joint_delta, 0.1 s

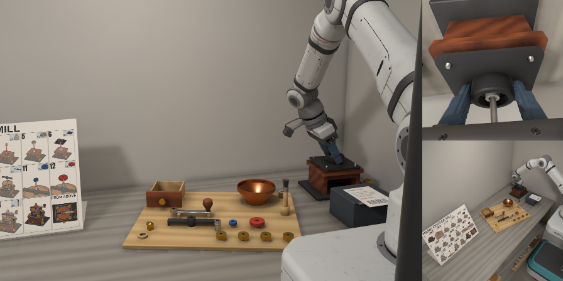R joints 8 52 83 -39 49 -67, 677 -190 110, -1 -47 -88, 100 -6 2, 55. Torso joints 512. Base. Camera -391 449 488, 94 -23 -26, -25 -97 -3

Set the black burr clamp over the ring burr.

R501504500499493501492 B500500500
